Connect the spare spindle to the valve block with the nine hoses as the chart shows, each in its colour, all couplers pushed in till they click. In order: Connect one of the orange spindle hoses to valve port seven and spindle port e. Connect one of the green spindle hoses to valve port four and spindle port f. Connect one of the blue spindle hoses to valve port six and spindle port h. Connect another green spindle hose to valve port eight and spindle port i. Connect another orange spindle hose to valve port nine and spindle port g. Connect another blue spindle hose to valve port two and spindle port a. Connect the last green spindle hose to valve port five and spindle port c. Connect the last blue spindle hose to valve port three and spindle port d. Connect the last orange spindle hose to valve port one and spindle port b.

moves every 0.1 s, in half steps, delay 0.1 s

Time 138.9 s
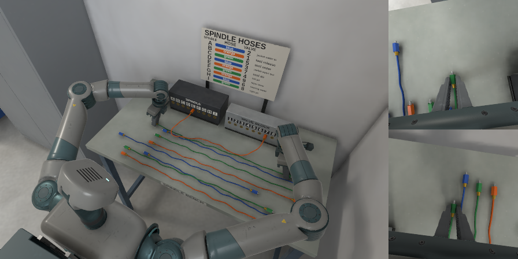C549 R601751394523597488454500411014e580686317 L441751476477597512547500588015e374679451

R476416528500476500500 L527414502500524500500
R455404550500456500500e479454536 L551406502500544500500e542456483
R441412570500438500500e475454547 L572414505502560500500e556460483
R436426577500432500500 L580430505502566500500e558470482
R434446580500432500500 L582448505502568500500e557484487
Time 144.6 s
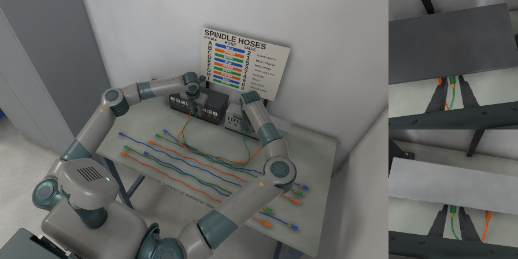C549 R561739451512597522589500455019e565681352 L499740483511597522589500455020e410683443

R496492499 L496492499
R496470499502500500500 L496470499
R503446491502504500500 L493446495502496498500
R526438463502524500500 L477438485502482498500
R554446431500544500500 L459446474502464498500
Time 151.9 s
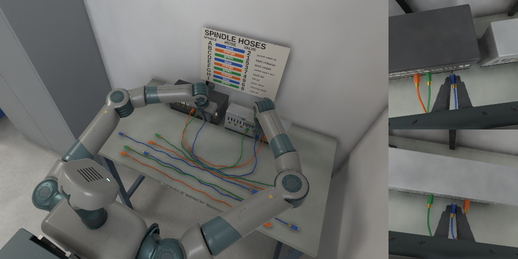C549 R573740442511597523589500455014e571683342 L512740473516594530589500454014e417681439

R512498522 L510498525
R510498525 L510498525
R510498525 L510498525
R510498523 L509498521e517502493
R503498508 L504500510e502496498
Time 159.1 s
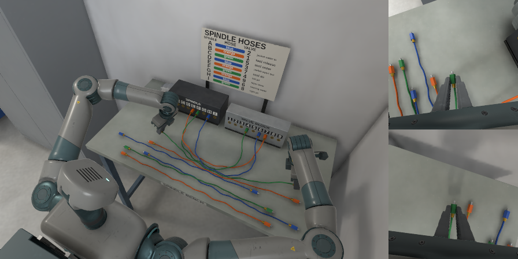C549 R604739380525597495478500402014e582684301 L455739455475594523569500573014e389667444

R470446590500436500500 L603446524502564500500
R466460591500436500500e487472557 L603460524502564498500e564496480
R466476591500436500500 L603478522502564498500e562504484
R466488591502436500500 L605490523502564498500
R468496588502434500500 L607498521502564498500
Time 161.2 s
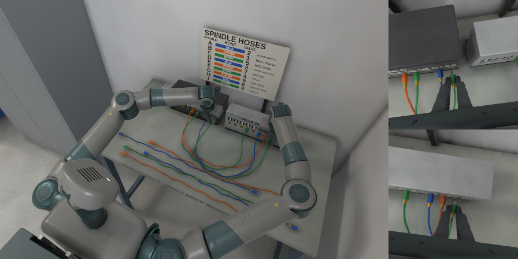C549 R587740433511597523589501454014e575684333 L518740468516594531589500455014e423681436

R504498510500498498500 L504496512
R507498517 L507498519
R508498523 L510498523502500500500
R510496525 L510498525
R510498527 L510498525
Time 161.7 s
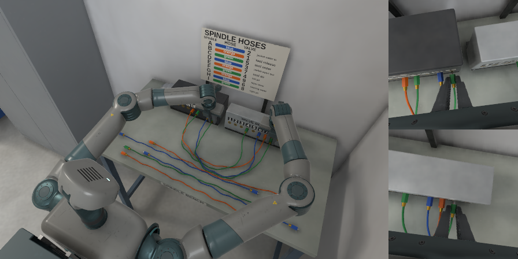C549 R588740435511597522589500455014e574684337 L520740471515594530589500455014e426682435

R510498525 L512498524
R510498523
R504498510 L504498510
R500498502 L500500502
R498498500 L500500500
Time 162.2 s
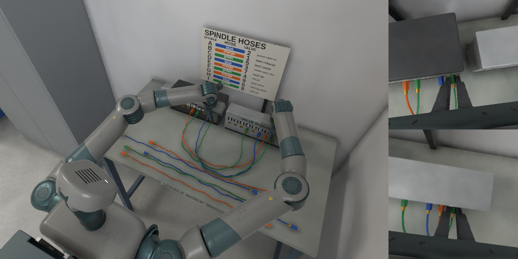C549 R589740437511597521589500455014e573684339 L520740472514594530589501455014e428683433

R498498500
hold
hold
R498498498500500500500 L498498498500500500500
hold
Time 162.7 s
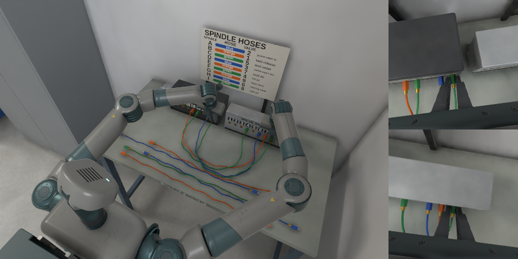C549 R589740437511597522589500455014e573684338 L520740472515594531589500455014e427683434

hold
hold
R498496498
hold
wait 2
R498496498500500500514 L498498498500500500515
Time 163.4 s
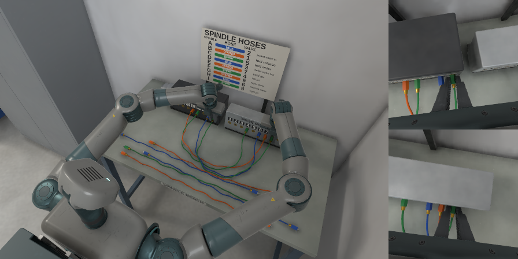C549 R589740437511597522589500455014e573684338 L520740472515594531589501455014e427682434

R498496498500500500505 L498498498500500500505
L496498499
hold
hold
R496480499502500498500 L498480498502500498500
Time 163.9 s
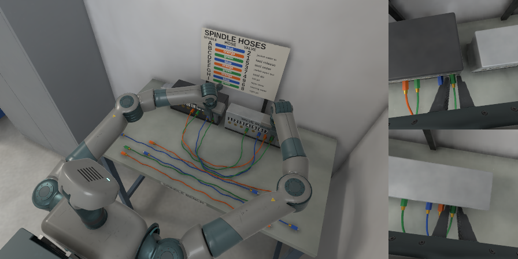C549 R589740437511597521589500455019e573684338 L520740472515594531589501455019e427682434

R496456499 L497454496
R500438478502514500500 L474438488500488498500
R507438444502534500500 L437438476498466500500
R516454412500554500500 L403454465498446500500
R519470396500562500500 L386470458496436501500e436458520
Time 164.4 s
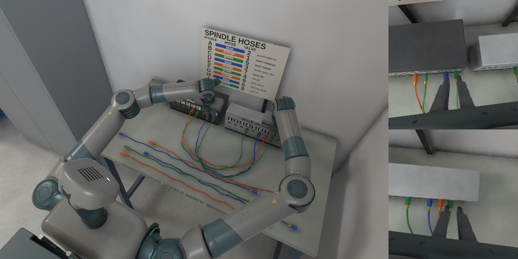C549 R590731430515597521581500441019e574680332 L513730469511594532595500469019e421676435

R521482391500566500500 L380482457496432501500e434460519
R521490391500566500515 L377490455494430501515
R521494391500568500500 L377496455494430501500
R519498392498568500500 L379500453494430501500
R519502390498568500500e512504437 L379506453494430499500
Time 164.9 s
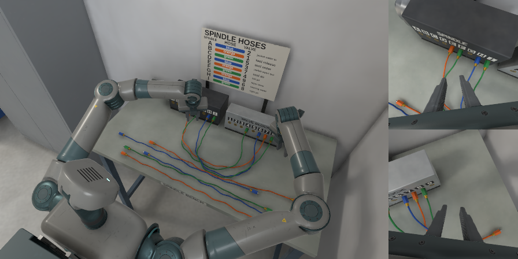C549 R595728407523597512544500410034e579679315 L488728460495595531598499518034e406668440

R519508390498566500500e512508435 L379510453494430499500
R519514390500566500500e512512435 L379516451494430499500
R517520390500566500500 L379522451494430499500
R517526390498568500500 L381530451494430499500e427492514
R517532390498568500500 L381534451494430499500e423476502
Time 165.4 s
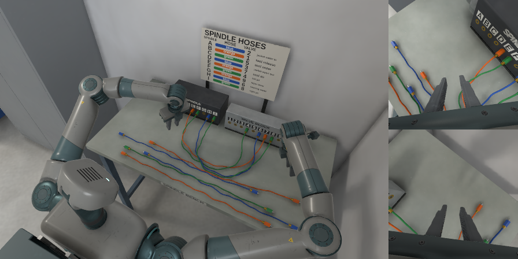C549 R599732383526597499496501400034e581682300 L463732450483596523577499564034e390666444

R514532396498564500500 L389536453496434499500e427474500
R513532407500556500500 L400532456496440499500e431486501
R509530428500544500500 L421532464496452499500
R506532448498530500500 L444536477496466499500
R501526471498518500500 L468530487498482500500
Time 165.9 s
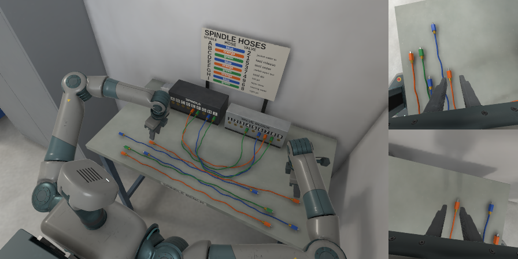C549 R602739365524597490458501409034e582689289 L444739442477597513546499589034e375663445

R500516486
hold
hold
hold
hold
hold
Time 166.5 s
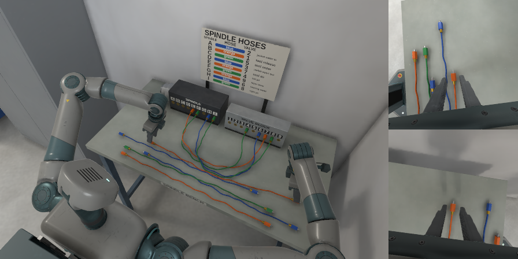C549 R602742364523597488455500411034e583690288 L442742442476597511543500590034e374664445

R498500500500500500495 L498502498500500500489
R498518500500496500500 L496520501500504500500
R498538500500494500500 L494540503500506498500
R498550498500494500500 L495550505500506498500
R498546498 L496546503
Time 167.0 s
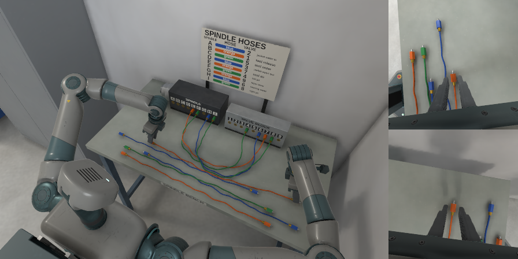C549 R603747364523597488457499410029e583692287 L442747442477597512545500589023e374667446

R498532498 L498532500500502500500
R498518498 L498518498
L498508498
L498502498
hold
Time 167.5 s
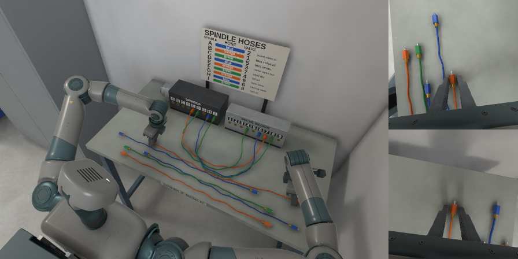C549 R602752364523597489458500409029e583693287 L442751442477597512546500589023e375670447

R498498500500500500470 L498502498500500500477
hold
hold
hold
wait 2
R496470501502498500500 L498472500
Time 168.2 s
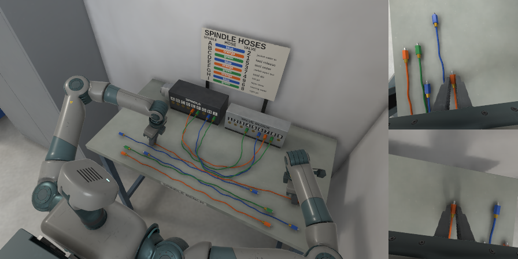C549 R603752364523597489458499409014e583693287 L442752442477597512546500589015e375670447

R497442507502494500500e497478509 L505444503500506498500
R493414534500476500500e495458531 L529416518500524498500
R490406562500456498500 L556408533500544500500
R488414589500442498500 L580416546500560500500
R488428599500436498500 L590430552502566502500
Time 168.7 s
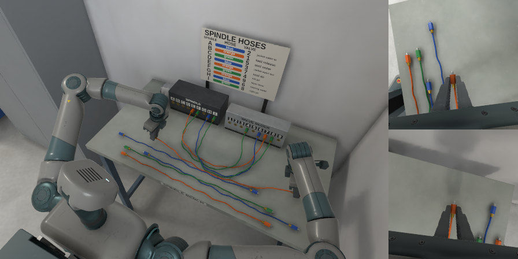C549 R602739370525597493473500404014e582686293 L448739446479597515559500581015e379664445

R486446600500434500500 L592446552502568500500e563492488
R484460600500432500500 L591460550504570499500e561500490
R483476598502432500500 L591476550502570498500e558510495
R484488600502432500500 L593490550502570498500
R484498600502432500500 L594500552502568498500
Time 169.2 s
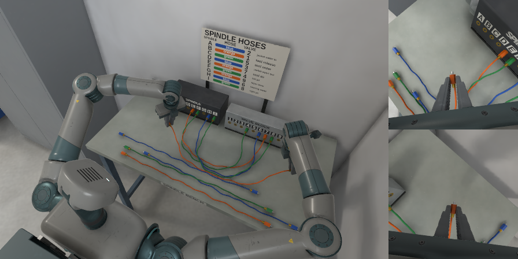C549 R600729392525597505521500402014e580680306 L468729457489597523591501542015e391665443

R484504600502432498500 L594506552502568498500
R484504600502434498500 L593508550504570497500
R483506598502434498500 L593508548502570498500
R482508598502434500500 L593510548504570497500
R481514596502434500500e483506572 L593516548502568498500e565538489
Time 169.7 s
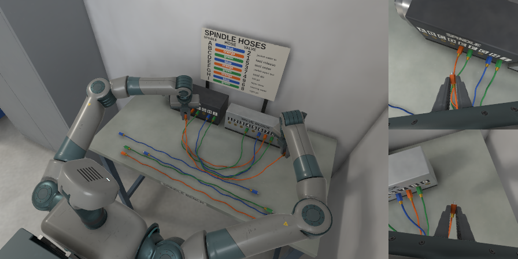C549 R597731413520597516565499424014e578681320 L488730467502597525600500492015e404672442

R484522586500440500500 L584522543504562497500
R486526573502450498500 L571530535502552500500
R489536546502466498500 L544538521504534497500
R493542521 L520544509
R497532505 L503534504
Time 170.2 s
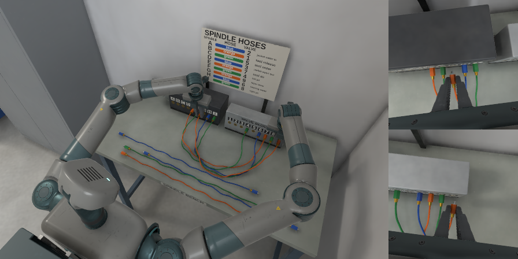C549 R594737429512597523589500453014e576684330 L504737475511597523590500455015e413679441

R496514499
L498504498500500500500
hold
R498498498 L498498498
hold
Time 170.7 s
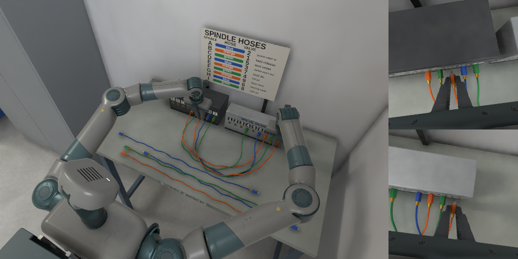C549 R594740429512596523589500455014e577685329 L504740475512596524589500454015e412681442

R498498502 L498498502
R501498508500500502500 L501498508
R506498513 L504498513498500500500
R509498519 L507498519
R510498523 L510498523500500500500
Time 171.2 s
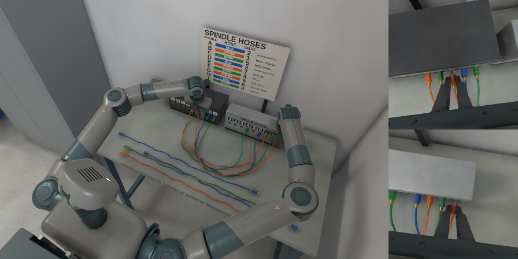C549 R596741431511597523589501454014e576685332 L505740477512597523589500455015e414681441

R508496525500500498500 L510498525
R512500526 L512500526
R512500524 L512500524
R507500515 L507500515
R501500506 L503500506
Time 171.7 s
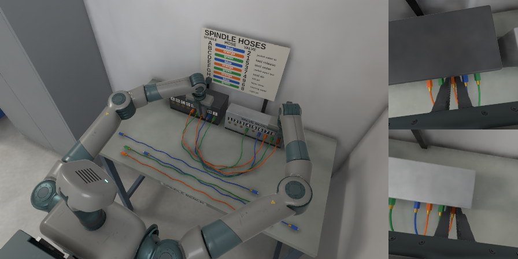C549 R596740433510597521589500455014e574685337 L506740479510597522589501455015e419683439

R500500502 L500500500
R498500500
hold
hold
hold
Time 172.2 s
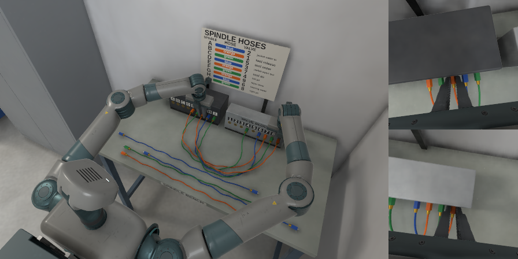C549 R596740433512597522589500454014e575685335 L506740479511597523589500455015e417683440

R498498500500500500500 L498498498500500500500
hold
hold
hold
R498496498
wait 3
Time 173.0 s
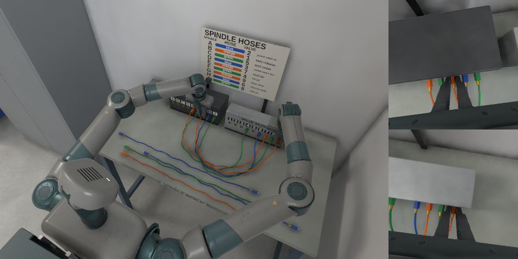C549 R596740433511597522589500454014e575685335 L506740479511597523589500455015e417682440

R498496498500500500515 L496498499500500500515
R498496498500500500505 L496498499500500500505
hold
L498498498
R496492499 L498492498
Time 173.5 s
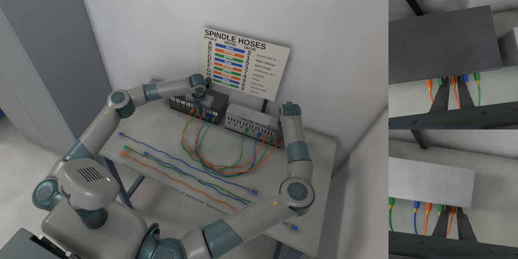C549 R596740433511597522589500454019e575685335 L506740479511597522589501455020e417682440

R496470499502500500500 L498470498502500498500
R493448493502506500500 L485446494502496498500
R479438469502524500500 L443438485500478498500
R464444441500542498500 L395444477498458500500e416458522
R453460421500558498500 L355462471496442501500e387458530
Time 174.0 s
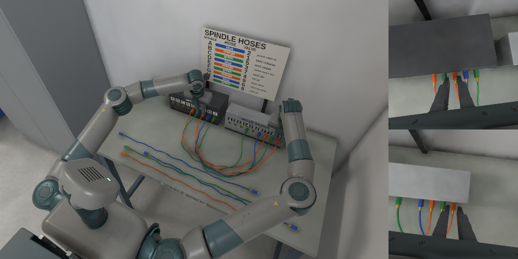C549 R594732429514597522583500445019e575681331 L499731478509597524593500464020e410677441

R449474413500564500500 L341476467496434501500e377464528
R447486411500568500500 L336488464494432501500e376474524
R447492411498568500514 L336494464494432501514e378480520
R447498409498570500500 L336498462494432501500e379484514
R445500410498570502500 L334502462494430501500e378490510
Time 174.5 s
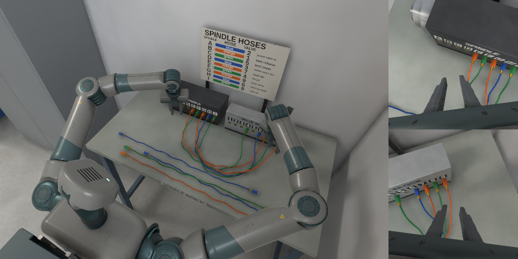C549 R583728411523596513548500412033e577677319 L466728471498597524599499511034e382670447

R444506408498570502500 L336510462494430501500e377496504
R444512408498568502500 L336514462492430499500e376502500
R444520408498568500500 L338522462492432499500e373508494
R444526408498568500500 L336526462494432499500
R442530408498568502500 L337532460494432499500
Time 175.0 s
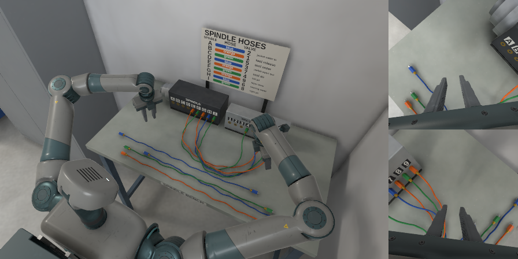C549 R572731392526596500500500400033e579677311 L432731464489598517582499558034e354670446

R443534410498568502500e506506475 L342536461496432499500
R446534418498562502500 L356534463496438499500
R454534430498552500500 L377532469496446499500
R467534449498538500500 L411534478496462501500
R478532467498524502500 L443534485496474501500
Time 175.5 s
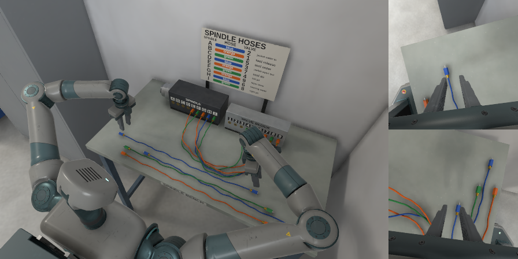C549 R561738376524596490459501409033e580679306 L403739457486599509551499586034e329676441

R489522484 L472524490
hold
R497502496500502500500
hold
hold
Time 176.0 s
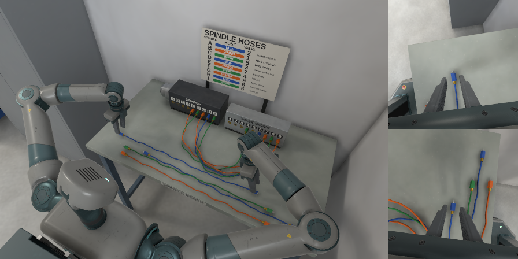C549 R560742374523597488454500411033e580680305 L400742456485599507546500589034e326678441

hold
hold
R500498498
R502498498 L500500500
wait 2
L500498498
hold
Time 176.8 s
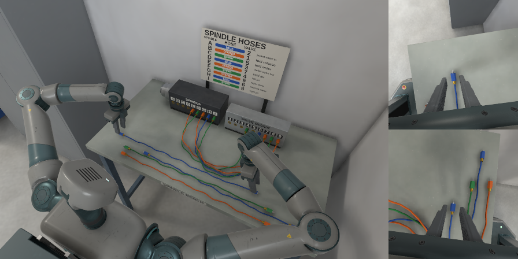C549 R560742374523597488454500411033e580680305 L400742456485599507546501589034e326678441

hold
R500520500500498500496 L500518500502498500496
R500540500500496500500 L500540500
R500552498 L500552500
R498548498 L500548498500498500500e505518507
R498532498 L500532498
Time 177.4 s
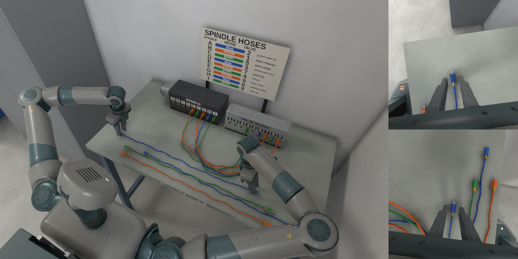C549 R560749374523597488455499411029e581683305 L400749456484598508545500589030e326681442

R498520498 L498518498
L498508498
hold
hold
R498498498500500500470 L500498498500500500470
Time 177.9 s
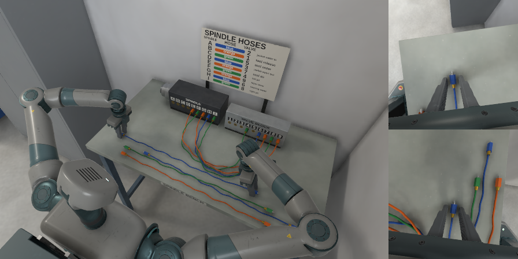C549 R560752374523597488455500410029e582685306 L400752456484598508544500590030e326681442

hold
hold
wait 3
R500470500e496482501 L500472500500502500500
R497442509500494500500e491468508 L507444505500506500500
R493416542502476500500 L532416521500524500500
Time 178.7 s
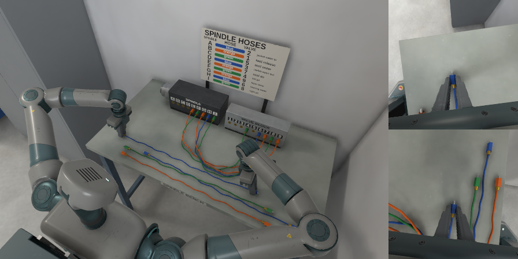C549 R560750375523597488456499410014e581682305 L401750456484598508545500589015e327680442

R484408578500456500500 L557408539500544500500
R479416609500440498500 L580416556500560500500
R475430622500434498500 L589430562502568500500
R473448622502432500500e469466584 L591448562502570500500e580478517
R473462620502432500500 L591462560502570500500e578486518
